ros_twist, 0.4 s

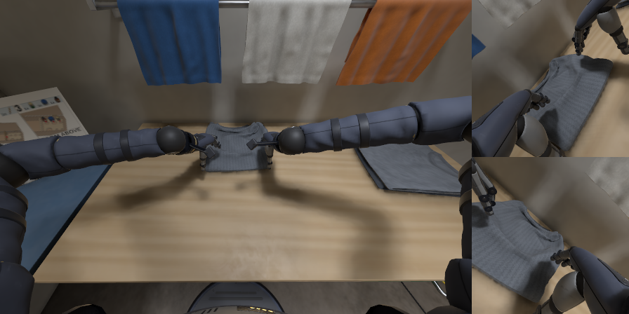R 571 -120 883, 15 1 -99, 98 9 15, 96, tips 16 -11 124, 21 104 125, 4 106 126, -12 106 122, -28 102 103. L 556 97 883, 14 -6 -99, -90 41 -15, 96, tips 15 11 123, 21 -105 124, 4 -106 125, -12 -106 121, -28 -102 103. Base. Head 0 46. Camera 131 0 1319, 70 0 -72, 0 -100 0

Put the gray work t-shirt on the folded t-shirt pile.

right_twist: {linear: {x: -0.002, y: -0.002, z: -0.011}, angular: {x: 0.00, y: 0.00, z: 0.00}}
right_gripper: {position: 0.063}
right_thumb: {thumb_x: 0.000, thumb_y: 0.035, thumb_z: 0.001}
right_index: {index_x: 0.000, index_y: -0.041, index_z: 0.001}
right_middle: {middle_x: 0.000, middle_y: -0.040, middle_z: 0.000}
right_ring: {ring_x: 0.000, ring_y: -0.041, ring_z: 0.001}
right_little: {little_x: 0.001, little_y: -0.038, little_z: 0.012}
left_twist: {linear: {x: -0.003, y: -0.001, z: -0.011}, angular: {x: 0.00, y: 0.00, z: 0.00}}
left_gripper: {position: 0.061}
left_thumb: {thumb_x: 0.000, thumb_y: -0.044, thumb_z: 0.002}
left_index: {index_x: 0.000, index_y: 0.046, index_z: 0.001}
left_middle: {middle_x: 0.000, middle_y: 0.041, middle_z: 0.000}
left_ring: {ring_x: 0.000, ring_y: 0.044, ring_z: 0.000}
left_little: {little_x: 0.001, little_y: 0.033, little_z: 0.010}
cmd_vel: {linear: {x: 0.000, y: 0.000}, angular: {z: 0.000}}
head: {pan: 0.00, tilt: 0.00}
